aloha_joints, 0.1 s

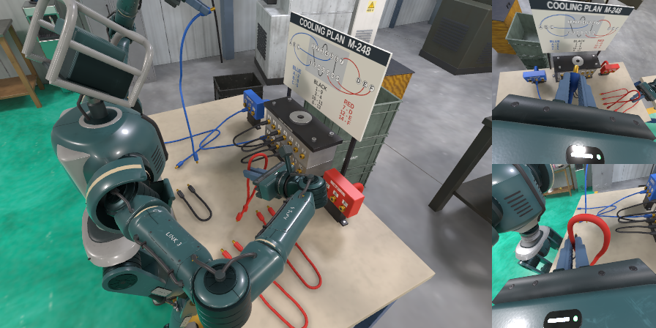R joints 118 72 -120 105 -13 78 -91, 354 -201 282, -32 88 -34, 94 34 -1, 7. L joints 147 54 -81 99 -76 91 34, 398 223 599, 78 -25 -58, -32 -95 -2, 16. Torso joints 412. Base. Camera 105 -694 808, 32 67 -67, 90 -43 1
[2.568, 0.945, -1.411, 1.720, -1.321, 1.594, 0.591, 0.15, 2.051, 1.264, -2.090, 1.838, -0.218, 1.365, -1.582, 0.06, 0.412, 0.000, 0.000, 0.000]

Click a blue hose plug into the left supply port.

[2.568, 0.943, -1.411, 1.720, -1.320, 1.595, 0.593, 0.00, 2.052, 1.264, -2.090, 1.839, -0.219, 1.365, -1.582, 0.04, 0.412, 0.000, 0.000, 0.000]
